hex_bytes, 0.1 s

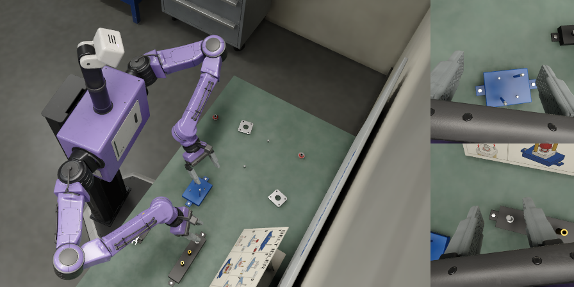R -7 1628 544, 59 80 -8, -15 1 -99, 52. L 26 1610 776, 42 79 -44, -72 0 -69, 94. Base. Camera 1775, 3 87 49, 100 -4 0

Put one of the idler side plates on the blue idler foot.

7FA8058097F47FA80972784C792875800800800000800800800
